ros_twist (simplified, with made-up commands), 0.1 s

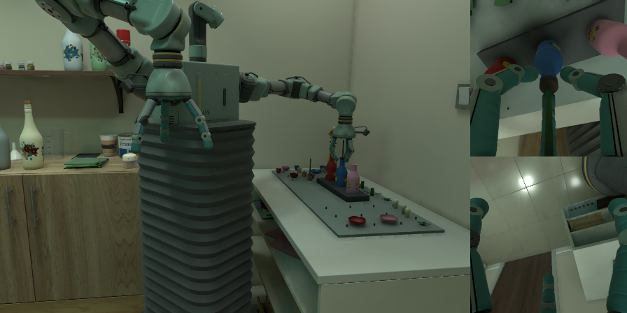R 388 -427 342, 0 0 -100, 0 100 0, 142, tips 0 -82 147, 71 41 147, -71 41 147. L 333 562 160, 0 0 -100, 87 -50 0, 32, tips 0 25 146, 20 -12 146, -21 -12 146. Base. Camera 973 -897 451, -64 74 -19, 76 65 1

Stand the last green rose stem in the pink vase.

right_twist: {linear: {x: 0.000, y: 0.000, z: 0.000}, angular: {x: 0.00, y: 0.00, z: 0.00}}
right_gripper: {position: 0.142}
right_thumb: {thumb_x: 0.000, thumb_y: 0.000, thumb_z: 0.000}
right_index: {index_x: 0.000, index_y: 0.000, index_z: 0.000}
right_middle: {middle_x: 0.000, middle_y: 0.000, middle_z: 0.000}
left_twist: {linear: {x: 0.005, y: 0.003, z: 0.007}, angular: {x: 0.00, y: 0.00, z: 0.00}}
left_gripper: {position: 0.035}
left_thumb: {thumb_x: 0.000, thumb_y: 0.000, thumb_z: 0.000}
left_index: {index_x: 0.000, index_y: 0.000, index_z: 0.000}
left_middle: {middle_x: 0.000, middle_y: 0.000, middle_z: 0.000}
cmd_vel: {linear: {x: 0.000, y: 0.000}, angular: {z: 0.00}}
